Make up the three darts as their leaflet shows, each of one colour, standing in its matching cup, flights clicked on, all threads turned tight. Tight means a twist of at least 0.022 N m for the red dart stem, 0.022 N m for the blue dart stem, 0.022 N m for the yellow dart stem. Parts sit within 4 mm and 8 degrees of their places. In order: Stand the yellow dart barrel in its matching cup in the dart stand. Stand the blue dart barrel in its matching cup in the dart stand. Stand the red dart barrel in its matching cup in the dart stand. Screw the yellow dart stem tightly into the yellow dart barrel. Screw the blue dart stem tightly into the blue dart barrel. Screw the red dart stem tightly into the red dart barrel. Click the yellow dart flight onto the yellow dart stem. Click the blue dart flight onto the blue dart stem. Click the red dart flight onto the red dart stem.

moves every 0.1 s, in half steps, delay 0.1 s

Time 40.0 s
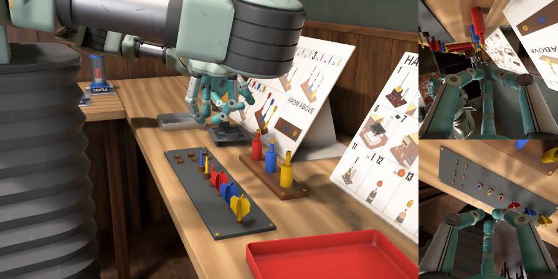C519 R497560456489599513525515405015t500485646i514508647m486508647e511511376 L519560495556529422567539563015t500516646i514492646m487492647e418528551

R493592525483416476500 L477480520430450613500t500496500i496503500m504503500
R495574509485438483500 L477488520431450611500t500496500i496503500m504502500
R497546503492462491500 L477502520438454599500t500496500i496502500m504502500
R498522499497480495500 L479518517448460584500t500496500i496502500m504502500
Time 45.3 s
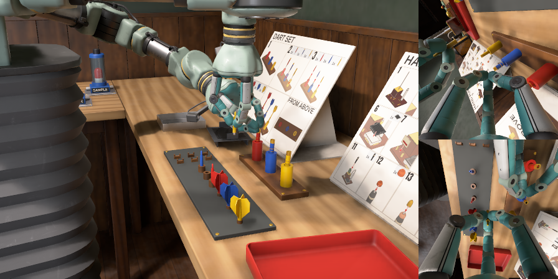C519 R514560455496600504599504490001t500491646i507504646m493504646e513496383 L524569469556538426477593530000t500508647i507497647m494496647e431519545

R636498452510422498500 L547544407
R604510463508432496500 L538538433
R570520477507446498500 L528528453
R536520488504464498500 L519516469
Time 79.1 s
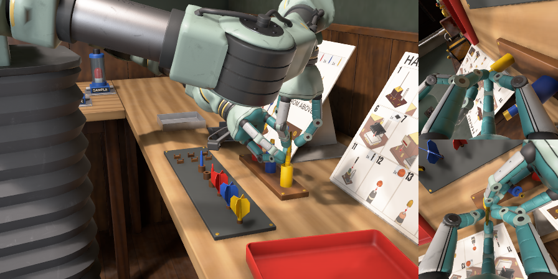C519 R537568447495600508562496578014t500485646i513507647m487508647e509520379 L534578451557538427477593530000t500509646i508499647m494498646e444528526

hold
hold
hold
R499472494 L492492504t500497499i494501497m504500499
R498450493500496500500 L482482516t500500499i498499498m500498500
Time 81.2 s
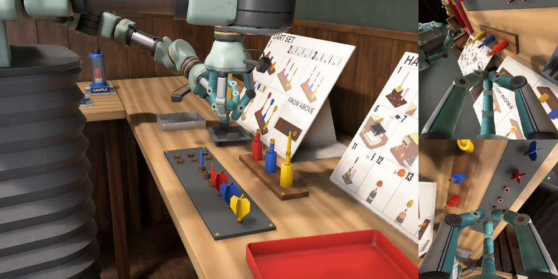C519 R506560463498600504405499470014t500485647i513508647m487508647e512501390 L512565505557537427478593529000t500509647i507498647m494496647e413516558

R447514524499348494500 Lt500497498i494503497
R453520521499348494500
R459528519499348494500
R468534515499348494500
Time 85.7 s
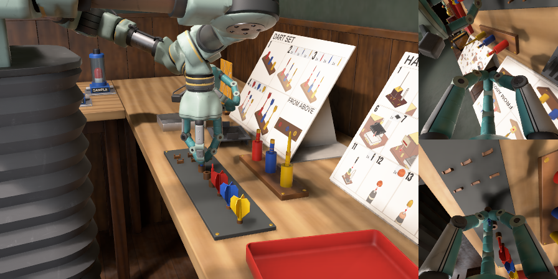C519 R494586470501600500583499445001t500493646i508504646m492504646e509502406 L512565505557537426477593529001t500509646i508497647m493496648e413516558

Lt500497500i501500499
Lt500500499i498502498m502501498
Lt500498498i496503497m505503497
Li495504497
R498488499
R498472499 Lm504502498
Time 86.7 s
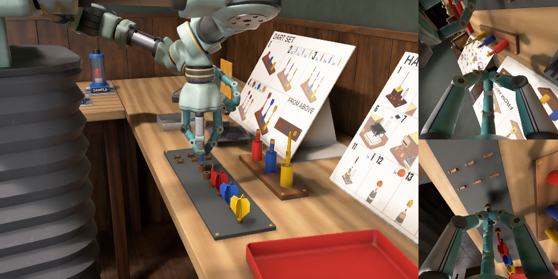C519 R494580470500600500585500447001t500493646i508504646m492504646e510498405 L512565504557537426477593529000t500509646i507498646m494497646e414516558

R540386491506426502500 L543522373
R581406485506414502500 L549530365503500500500t500497499
R619440480509410502500 L550538376
R641468477509412502500 L551544395
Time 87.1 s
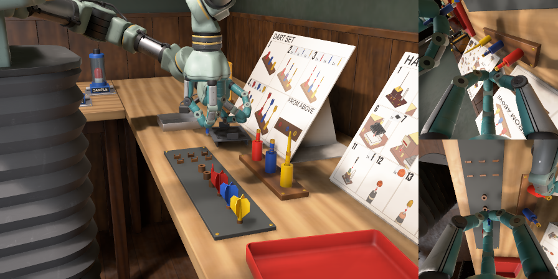C519 R499563469499600503598502479001t500493646i508504646m492504646e510485400 L518569487557537426478593529000t500509646i507498646m494497646e423519551

R647486477509418502500 L544544420m505502498
R641494477508424499500 L533536442
R617504481507434498500 L524522460
R582516487507444498500 L517514473
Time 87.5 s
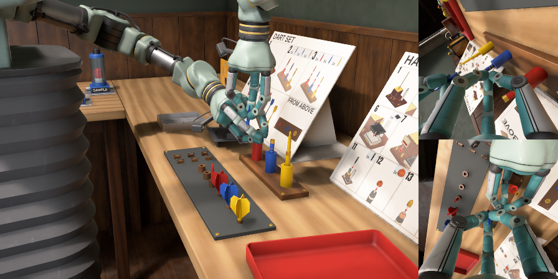C519 R521560466495600506597503524001t500493646i508504646m492504646e511483395 L526576473557538427477593530000t500509646i508498646m494497647e433525541

R547522492505460497500 L511506480
L507502488
hold
hold
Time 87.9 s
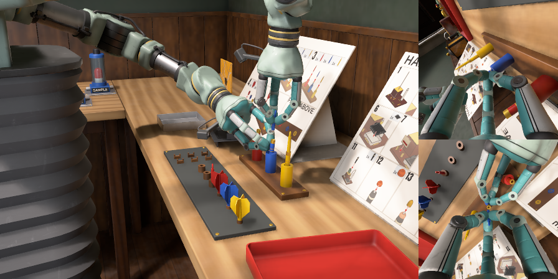C519 R532563465494600508588501548001t500493646i508504646m492504646e511486396 L529578470557538427477593530000t500509646i508498646m495497646e435527538

hold
hold
R500504497500488500500
R498510499501478498500 Lm503501499
R498516499501472498500
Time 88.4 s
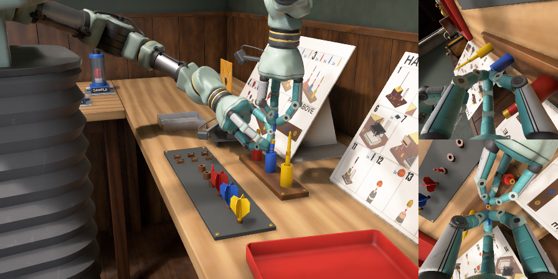C519 R532563465495600508587501550001t500493646i508504646m492504646e511486396 L529578470557538427477593530000t500509646i508499646m495497646e435527538

R498518499503476500500
R498518499
R498516499500492500500
R498510499 Li496503498
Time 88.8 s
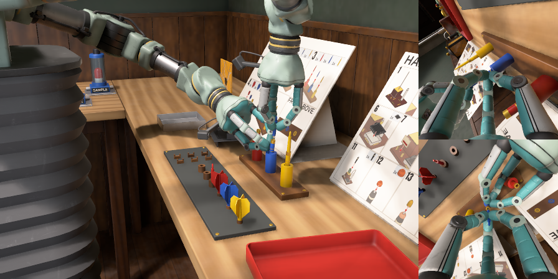C519 R532566465494599508579500561001t500493646i508504646m492504646e511488396 L529578470557538427477593530000t500509646i508499646m495497646e435527538

R498506499500498500500m514494492
L499498492
hold
hold
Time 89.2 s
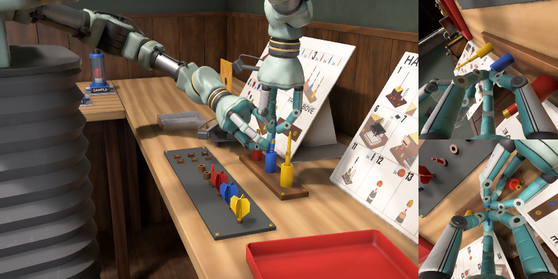C519 R532567465494599508578500562001t500493647i508504646m492504646e511489397 L529578470557538427478593530000t500509647i508499647m495498646e435527538

R500500497497550503500 Lt500498498
R500500497494600508500 Lm503501498
R500502497491642511500
R500502497492658514500 Lt500497499
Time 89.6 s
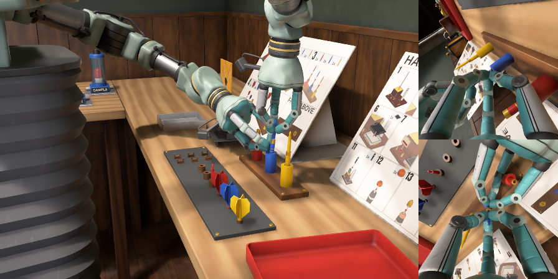C519 R532567465494599508596504528001t500493647i508504646m492505646e512489397 L529578470557538427478593530000t500510646i508499646m495498645e435527537

R500502497492664514500 Lm503501499
R500502497492666514500
R500502497490668512500
R500502497489668514500
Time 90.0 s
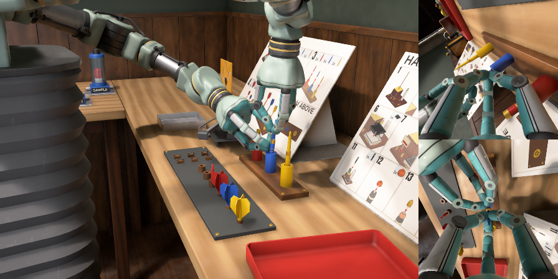C519 R532567465494599509588510454001t500493646i508504646m492505646e512490396 L529578469557538427478593530000t500510646i508499646m495498645e435527537

R498502496489668514500
R498502496490668515500
R498502496490668512500
R498502496490668512500
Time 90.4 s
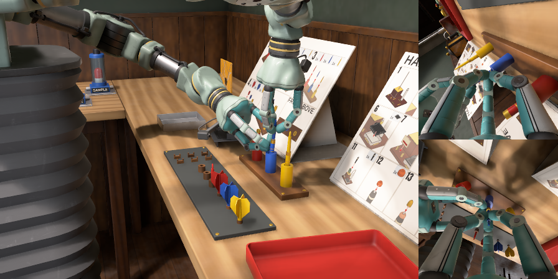C519 R532567465494599508518509402001t500493646i508504646m492505646e512492396 L529578469557538427478593530000t500510646i508499646m495498645e435527537

R498502496489668514500
R498502496490668515500
R498502496490668515500e499528502
R498502496490666515500
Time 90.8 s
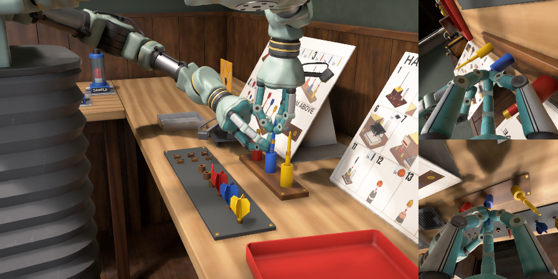C519 R533567465494599508427501432001t500493646i508504646m492505646e512494395 L529578469557538427478593530000t500510646i508499646m495498645e435527538

R498500496489666514500t500510494i487493492m513493491 Lt500496499
R497500497489668514500
R497500497490668512500
R497500497490668512500 Lt500497498
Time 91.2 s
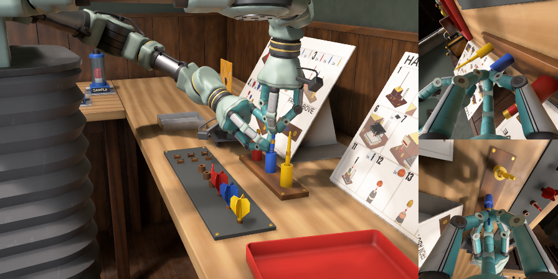C519 R533567465494599508400493503001t500493646i508504646m492504646e512497395 L529578470557538427477593530000t500509647i508499647m495497645e435527538

R497500497492668514500
R497500497490666515500
R497500497492666514500
R497500497490666515500
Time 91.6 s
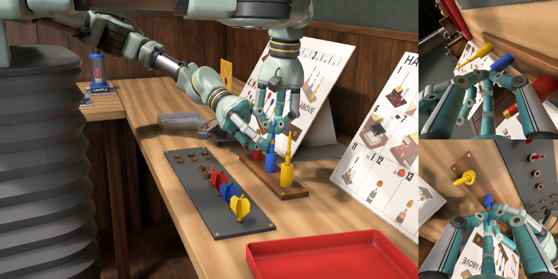C519 R533567465494599508441490580001t500492646i508504646m492504646e512500394 L529578469557538427477593530000t500510646i508499647m495498645e435527538

R498500499490666512500
R498500499492654514500t500508496i490496494m510495494
R498500499494600508500t500503499i496498498m503498498
R498500499497540503500t500499500i501500500m499500500
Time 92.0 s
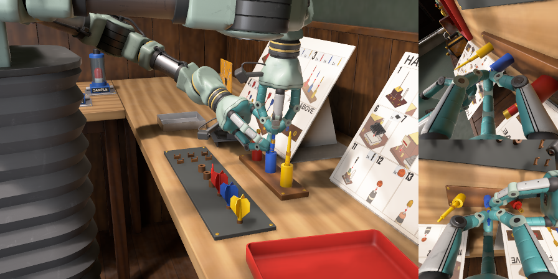C519 R532568465494599508523493597001t500492646i508504646m492505646e512503394 L529578470557538427477593530000t500510646i508499647m495498645e435527538

R498500499500502500500t500498500i502501500m498501500
Rt500497500i503502500m498502500
Rt500497500i503502500m497502500
Ri502501500m498501500
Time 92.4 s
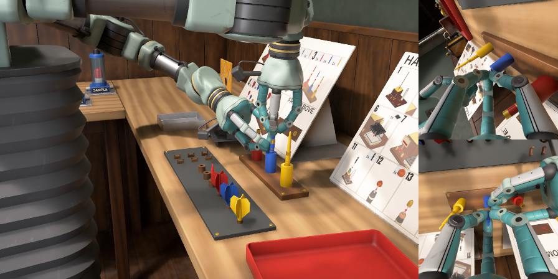C519 R532568465494599508531494595008t500489647i511505646m489506646e512504394 L529578470557538427477593530000t500510646i508499647m495497645e435527538

Rt500498500i501501500m499500500
Rt500498500m499500500
R500496497501492498500i500501500
R500496497504452495500
R498496499506406492500t500499500m499501501
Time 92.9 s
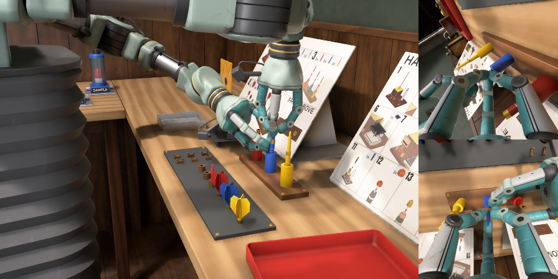C519 R532568465494599508530494595011t500486647i512506646m488506646e512504394 L529578469557538427477593530000t500510646i508499647m495497645e435527538

R498496499509368489500 Lm502501499
R497498497510350488500
R497498497508344486500
R498498496508342486500
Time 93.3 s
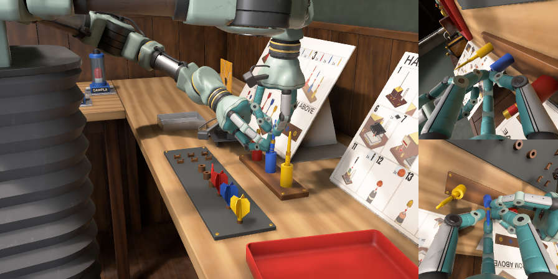C519 R532568465494599509473490596013t500486647i512507646m487507647e512502394 L529578469557538427477593530000t500510646i508499647m495497645e435527538

R498496499508340486500
R498498499510340488500
R500498497510340488500
R500498497510342488500
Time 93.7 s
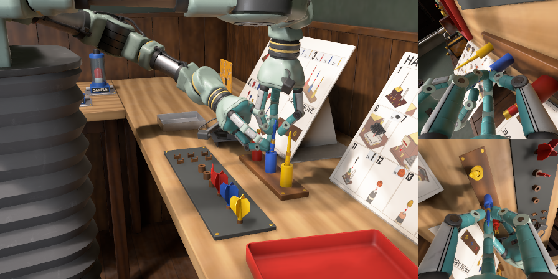C519 R532568465494599508409491541013t500486647i512507646m487507647e512498394 L529578469557538427477593530000t500510646i508499647m495497645e435527538

R500498497511342486500
R498496499511342486500
R497496497511340486500
R497498497508340486500
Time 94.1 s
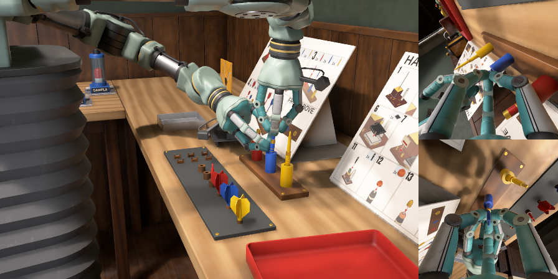C519 R533568465494599508409498458013t500486647i512507646m487507647e512496395 L529578469557538427477593530000t500510646i508499647m495497645e435527538

R497498497508340486500
R500498497508340486500
R500498497510340488500
R500498497510340488500
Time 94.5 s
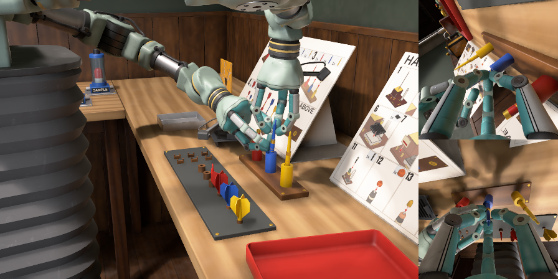C519 R532568465494600508472506404013t500486647i512507646m487507647e512493395 L529578469557538427477593530000t500510646i508499647m495497645e435527538

R497496497510342488500
R497496497510342488500
R497496497510342488500
R498498499510340488500 Lt500496498
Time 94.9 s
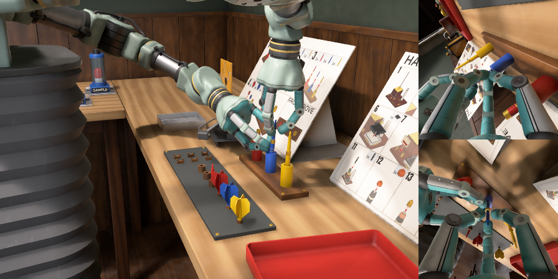C519 R532568465494600508555510417013t500486647i512507646m487507647e512491396 L529578469557538427477593530000t500510646i508499647m495497645e435527538

R500498497510340488500 Lt500496498
R498498499510340488500t500504500i497499501m504498500 Lt500496499
R500498497511340486500t500505500i496498501m505497500
R497498497510348488500t500505500i496498500m505497500
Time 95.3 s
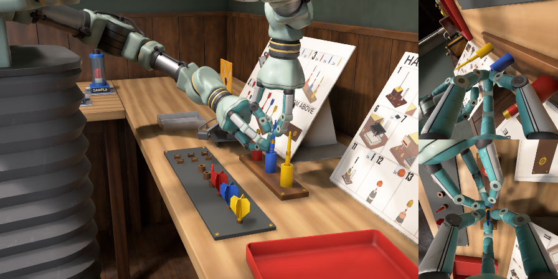C519 R532568465494599508600506499010t500487647i511507647m488507647e512490396 L529578469557538427477593530000t500509646i508499647m495497645e435527538

R497498497508388491500t500505500i495497500m505497500
Rt500500499i495497500m506497500
Rt500503498i495497497m505497497
Rt500507496i491494493m510494493
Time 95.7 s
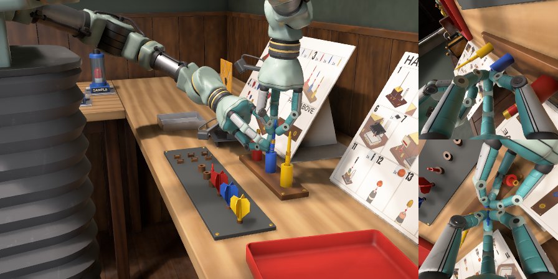C519 R532568465494599508585501552003t500490647i508505648m492505648e511489396 L529578469557538427477593530000t500509647i508499647m495497645e435527538

Rt500512494i487492490m514492489
hold
R498496496500508500500m514493491
R500496497497548503500
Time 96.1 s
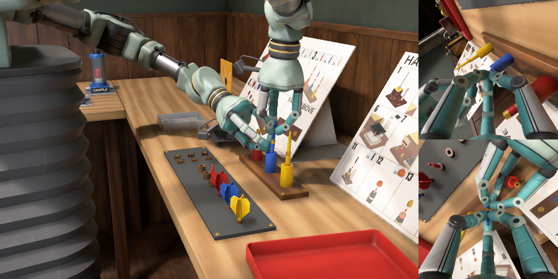C519 R532568465494599508583501555001t500491646i507504646m492504647e512489397 L529578469557538427477593530000t500509647i508499647m495497645e435527538

R500496497494596508500
R500496497493636512500
R498496499492656514500
R497496497492664514500
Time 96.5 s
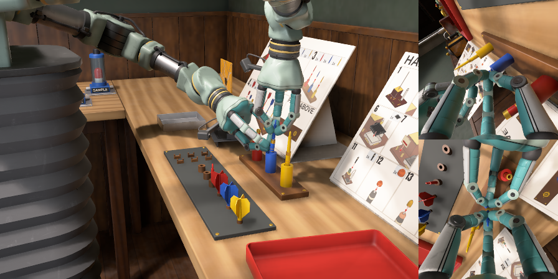C519 R532568465494599508598504520001t500491646i507504646m493504647e512490396 L529578469557538427477593530000t500509647i508499647m495497645e435527538

R497496497490666512500
R497496497490666512500
R498496499490666512500
R498496499492666514500
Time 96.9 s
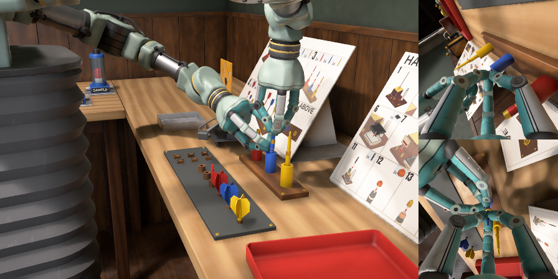C519 R532568465494599508577510437001t500491646i507504646m493504647e512491396 L529578469557538427477593530000t500509647i508499647m495497645e435527538

R500496497490666515500
R498496496490666515500
R500496497490666512500
R498496499490666512500
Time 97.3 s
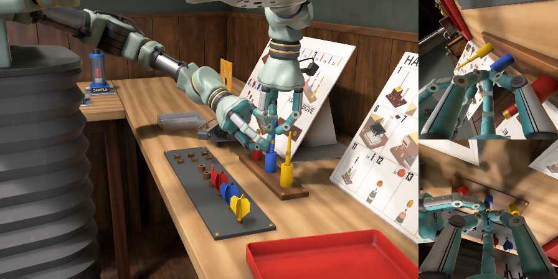C519 R532568465493599508487507401001t500491646i507504646m493504647e512493395 L529578469557538427477593530000t500509647i508499647m495497645e435527538

R498496499490664512500
R500496497492664514500m513491491e499524502
R498496496492666514500
R498496496489666514500
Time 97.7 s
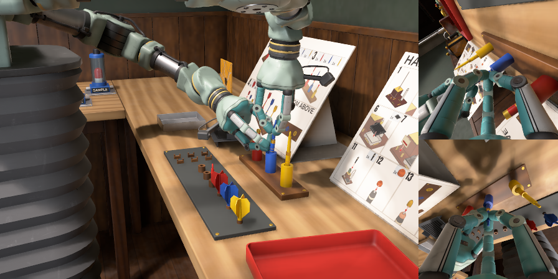C519 R532568465494599508421500438001t500491646i508504646m493504647e512495395 L529578469557538427477593530000t500509647i508499647m495497645e435527537

R500496497489666514500
R498496499489666514500
R500496497490666512500
R498496496490666512500
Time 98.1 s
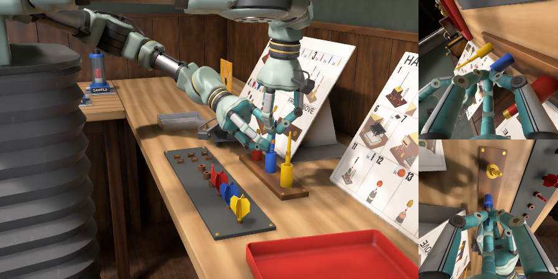C519 R532568465494599508403492523001t500491646i507504646m493504647e512498395 L529578469557538427478593530000t500509647i508499647m495497645e435527537

R498496496492666514500
R500496497492666514500
R500496497492666514500
R498496499489666514500
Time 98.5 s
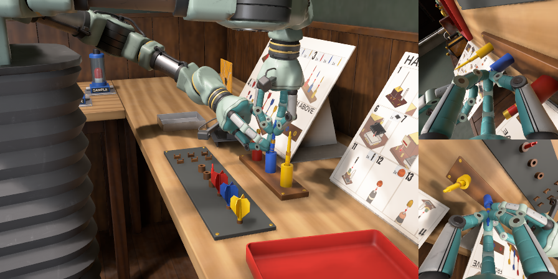C519 R532568465494599508458490590001t500491646i507504646m493504647e512501394 L529578469557538427478593530000t500509647i508499647m495497645e435527537

R498496496490654512500t500508496i490494494m510493494
R497496497494600508500t500503499i496498498m503498498
R498496496497540503500t500499500i501500500m499500500
R498498496500502500500t500498500i502501500m498501500
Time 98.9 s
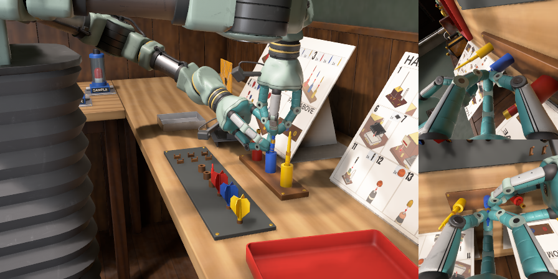C519 R532568465494600508537495593002t500491647i508504647m492504647e512504394 L529578469557538427478593530000t500509647i508499647m495497645e435527537

Rt500497500i503502500m497501500
R498498499t500496499i503502499m497502499
Rt500498500
Rt500499500m498502500
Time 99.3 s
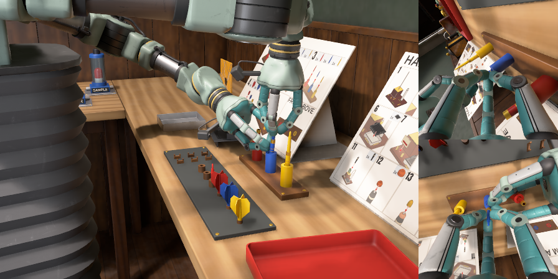C519 R533568465494600508538495592010t500487646i511506646m489506646e512504394 L529578469557538427478593530000t500509647i508499647m495497645e435527537

hold
R497498497501492498500t500499500
R497498497504450495500
R498498496506404492500
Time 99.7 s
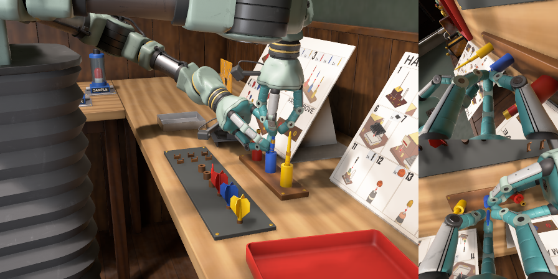C519 R532568465494600508538495593012t500486646i512507646m488507646e512504394 L529578469557538427478593530000t500509647i508499647m495497645e435527537

R500496497509366489500
R500496497510348488500
R498496499510342488500
R497498497510340488500
